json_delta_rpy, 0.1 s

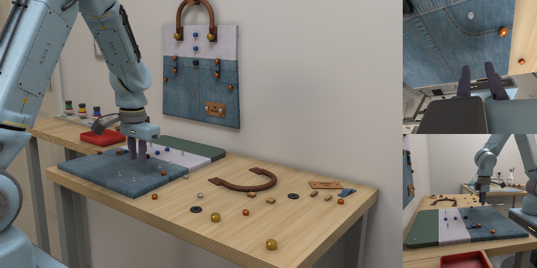R 467 88 66, 0 0 -100, -1 -100 0, 25. Camera -172 -667 393, 74 62 -27, 64 -77 -1

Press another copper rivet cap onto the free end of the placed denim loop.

{"arm": {"position": {"x": -9.3, "y": -21.9, "z": -1.0}}}
